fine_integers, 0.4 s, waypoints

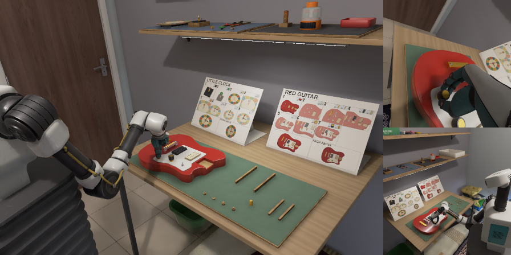R 553 -174 860, 0 1 -100, 85 53 1, 15, tips 16 29 124, 23 60 126, 6 58 125, -10 43 56, -22 42 51. Base. Camera -417 -850 1504, 81 42 -41, 42 -90 -8
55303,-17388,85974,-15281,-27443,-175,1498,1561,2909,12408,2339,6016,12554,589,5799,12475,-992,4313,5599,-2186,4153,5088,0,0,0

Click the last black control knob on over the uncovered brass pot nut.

55549,-17471,85988,-15339,-27501,-168,110,1910,5453,11491,2092,4568,12017,557,4824,12004,-1009,4296,5584,-2112,4075,5156,-17,7,-3
